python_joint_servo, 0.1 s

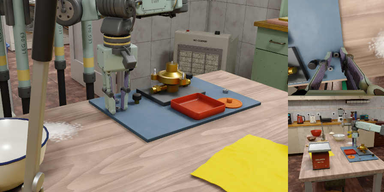R joints -38 97 84 108 81 93 -57, 678 -138 30, 0 0 -100, -25 -97 0, 24. Torso joints 502. Camera 1341 -631 371, -70 61 -36, 65 76 2
arm.servo_j([-0.658, 1.700, 1.474, 1.888, 1.414, 1.622, -0.988])
arm.gripper.move(0.024)
torso.move(0.502)

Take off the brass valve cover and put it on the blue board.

arm.servo_j([-0.667, 1.724, 1.440, 1.883, 1.384, 1.646, -0.964])
arm.gripper.move(0.043)
